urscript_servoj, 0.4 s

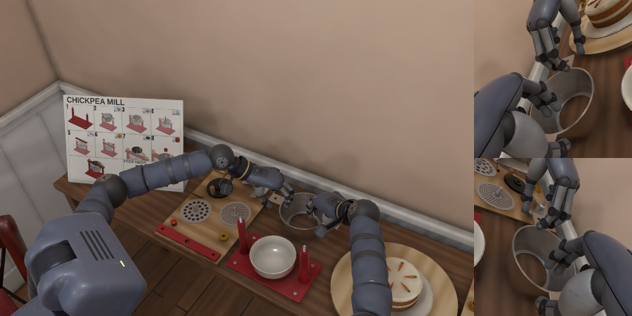R joints 83 17 -86 54 119 -48 -50, 681 11 94, 8 23 -97, 30 92 24, 36, tips 15 21 124, 24 72 126, 6 72 125, -10 40 66, -22 39 59. L joints 70 42 -67 81 91 -48 -23, 658 142 93, 15 -20 -97, -60 76 -25, 36, tips 15 -21 124, 24 -72 125, 6 -72 125, -10 -40 66, -21 -39 59. Torso joints 569. Camera -11 -473 1096, 49 56 -67, 70 -71 -9
servoj([1.4479, 0.3037, -1.4969, 0.9511, 2.0851, -0.8452, -0.8663]) # right
rq_move(159) # right
set_thumb([0.015, 0.021, 0.124]) # right
set_index([0.024, 0.072, 0.126]) # right
set_middle([0.006, 0.072, 0.125]) # right
set_ring([-0.010, 0.040, 0.066]) # right
set_little([-0.022, 0.039, 0.059]) # right
servoj([1.2163, 0.7294, -1.1681, 1.4140, 1.5936, -0.8332, -0.3949]) # left
rq_move(160) # left
set_thumb([0.015, -0.021, 0.124]) # left
set_index([0.024, -0.072, 0.125]) # left
set_middle([0.006, -0.072, 0.125]) # left
set_ring([-0.010, -0.040, 0.066]) # left
set_little([-0.021, -0.039, 0.059]) # left
set_torso([0.569])

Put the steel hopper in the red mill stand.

servoj([1.4115, 0.2816, -1.4881, 0.9211, 2.0749, -0.8307, -0.8935]) # right
rq_move(189) # right
set_thumb([0.015, 0.026, 0.124]) # right
set_index([0.024, 0.065, 0.126]) # right
set_middle([0.006, 0.066, 0.125]) # right
set_ring([-0.010, 0.040, 0.067]) # right
servoj([1.1840, 0.7011, -1.1638, 1.3698, 1.6066, -0.8175, -0.4557]) # left
rq_move(188) # left
set_thumb([0.015, -0.028, 0.125]) # left
set_index([0.024, -0.068, 0.125]) # left
set_middle([0.006, -0.068, 0.126]) # left
set_ring([-0.010, -0.040, 0.065]) # left
